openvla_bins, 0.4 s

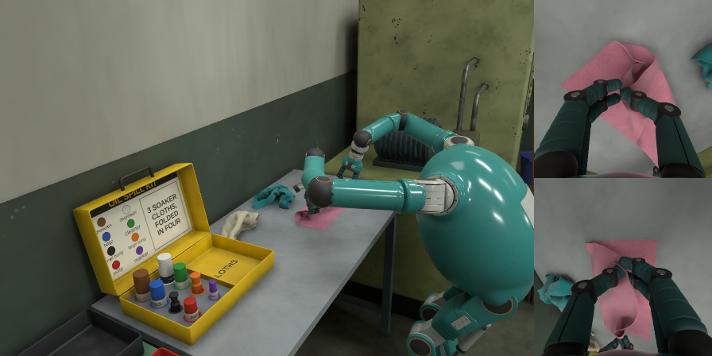R 339 33 1843, -23 83 52, 80 46 -39, 0, tips 0 -4 146, 12 3 147, -12 4 146. L 176 126 1675, -1 86 52, -35 -49 80, 0, tips 0 5 141, 12 -10 145, -12 -10 145. Base. Camera 1643, -6 -93 -37

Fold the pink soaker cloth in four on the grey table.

128 129 128 128 128 128 0 128 128 128 128 128 128 128 128 128 129 129 128 128 128 128 0 128 128 128 128 128 128 128 128 128 128 128 128
